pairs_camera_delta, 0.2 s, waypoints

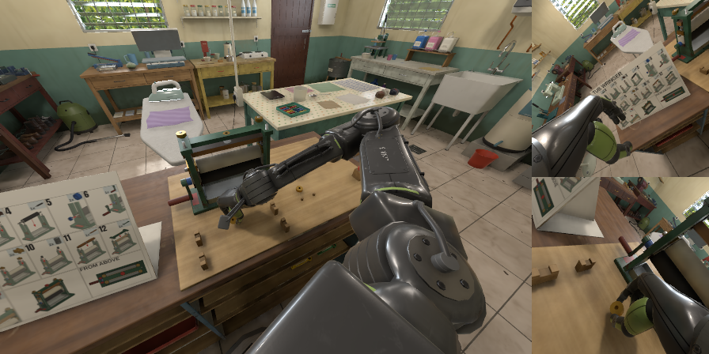R -104 132 566, 2 72 69, -82 -38 42, 11, tips 15 28 124, 15 63 125, 7 45 63, -10 43 56, -22 42 51. L -466 172 89, 0 74 67, 44 60 -67, 40, tips 14 -20 124, 24 -74 126, 7 -75 125, -10 -40 66, -22 -40 59. Base. Head -41 42. Camera 528, 0 -74 -67

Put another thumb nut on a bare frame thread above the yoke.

R: position x=+2 y=+0 z=+3 rotation rx=-21.2 ry=-9.9 rz=+10.7 grip=-11 thumb thumb_x=+1 thumb_y=+15 thumb_z=-4 index index_x=+2 index_y=-15 index_z=-5 middle middle_x=+0 middle_y=-1 middle_z=+1 ring ring_x=+0 ring_y=+0 ring_z=+0 little little_x=+0 little_y=+0 little_z=+1 | L: position x=-1 y=+0 z=+0 rotation rx=-0.1 ry=+0.0 rz=+0.1 grip=+1 thumb thumb_x=+0 thumb_y=+0 thumb_z=+0 index index_x=+0 index_y=+0 index_z=+0 middle middle_x=+0 middle_y=+0 middle_z=+0 ring ring_x=+0 ring_y=+0 ring_z=+0 little little_x=+0 little_y=+0 little_z=-1 | base forward=+0 left=+0 turn_left=+0.0 | head pan=+0.2 tilt=+0.0
